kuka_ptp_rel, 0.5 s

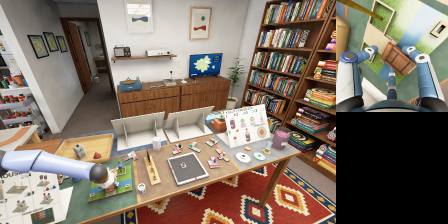R joints 34 68 -44 75 83 61 72, 467 -475 56, 46 3 -89, -88 -5 -46, 60, tips 0 -44 147, 31 17 153, -31 18 153. Torso joints 580. Base. Camera -126 -717 801, 87 -17 -47, -20 -98 -2

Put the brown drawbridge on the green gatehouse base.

PTP_REL {A1 0.96, A2 1.82, A3 0.48, A4 -2.46, A5 -0.48, A6 0.69, A7 1.55}
GRIP(44.9)
